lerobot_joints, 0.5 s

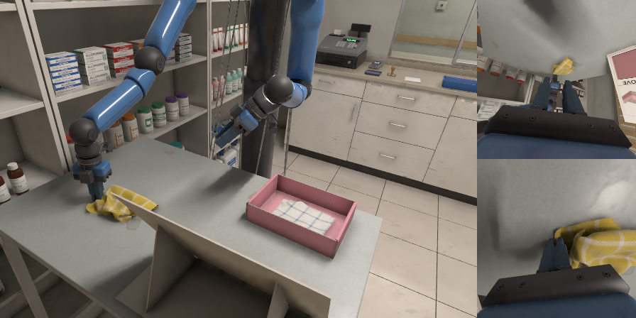R joints -2 37 34 0 -70 -23, 616 -197 833, 1 0 -100, -43 90 0, 4. L joints 9 -17 129 40 -90 -59, 396 118 1032, 38 -60 -71, 85 53 0, 27. Torso joints 800. Base. Camera 1089 553 1439, -76 -41 -50, -49 87 4
{"right_j1.pos": -2.0, "right_j2.pos": 37.0, "right_j3.pos": 33.7, "right_j4.pos": -0.1, "right_j5.pos": -70.1, "right_j6.pos": -23.2, "right_grip.pos": 5, "left_j1.pos": 8.6, "left_j2.pos": -17.4, "left_j3.pos": 129.2, "left_j4.pos": 40.3, "left_j5.pos": -90.2, "left_j6.pos": -58.5, "left_grip.pos": 29, "t1.pos": 800.1, "forward.pos": 0.0, "left.pos": 0.0, "turn_left.pos": 0.0}

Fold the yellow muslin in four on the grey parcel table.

{"right_j1.pos": -1.9, "right_j2.pos": 37.4, "right_j3.pos": 31.6, "right_j4.pos": -0.1, "right_j5.pos": -68.5, "right_j6.pos": -23.3, "right_grip.pos": 0, "left_j1.pos": 8.6, "left_j2.pos": -17.5, "left_j3.pos": 128.5, "left_j4.pos": 40.3, "left_j5.pos": -89.5, "left_j6.pos": -59.0, "left_grip.pos": 29, "t1.pos": 809.9, "forward.pos": 0.0, "left.pos": 0.1, "turn_left.pos": 0.0}
